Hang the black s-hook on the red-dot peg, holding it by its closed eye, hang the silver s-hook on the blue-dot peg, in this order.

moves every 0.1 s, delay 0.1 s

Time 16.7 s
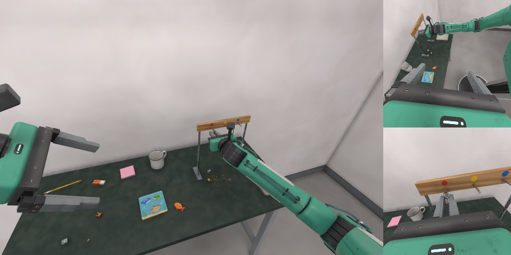C534 R525623418472520594596499529010e607631303 L457566304564567538535519408110e361596263

R500499499500500500497
R500499499500500500497
R500499499500500500497
R500499499500500500497
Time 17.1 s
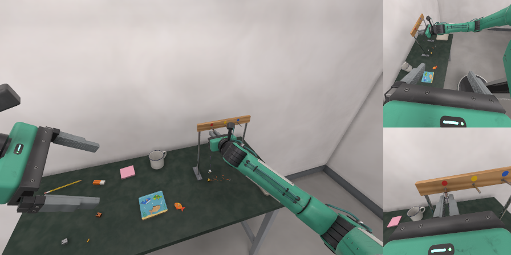C534 R525623418472520594596499529010e607631303 L457566304564566538535519408110e361596263

R500499499500500500497
R500499499500500500497
R500499499500500500497
R500499499500500500497
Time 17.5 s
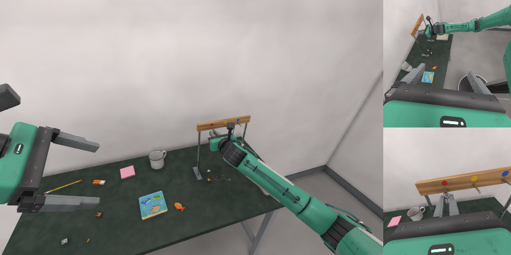C534 R525623418472521594596499529010e607631304 L457566304564566538535519408110e361596263

R500499499500500500497
R500499499500500500497
R500499499500500500497
R500499499500500500497
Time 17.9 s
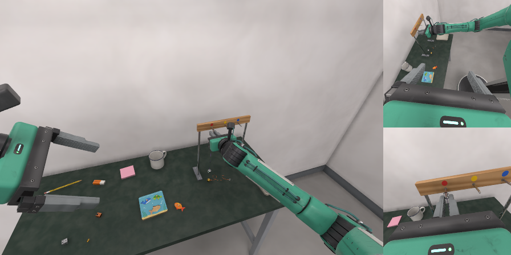C534 R525623418472521594596499529010e607631304 L457566304564566538535519408110e361596263

R500499499500500500512
hold
hold
hold
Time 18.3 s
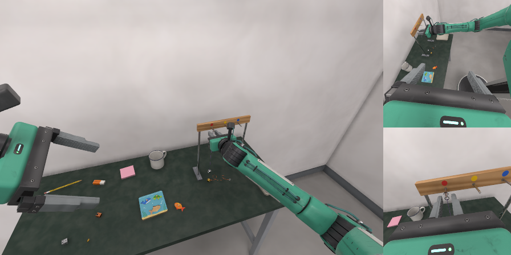C534 R525623418472521594596500529022e607631304 L457566304564567538535519408110e361596263

hold
hold
hold
hold
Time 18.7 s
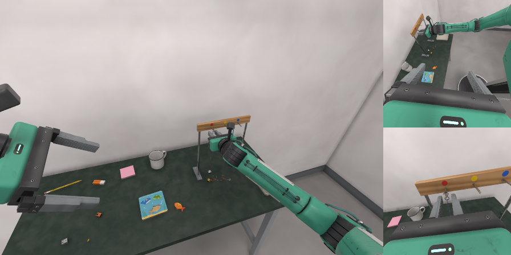C534 R525623418472521594596500529022e607631304 L457566304564566538535519408110e361596263

R503499491
R505500483
R509504475498500501500e512504485
R512508473495501502500e513503483
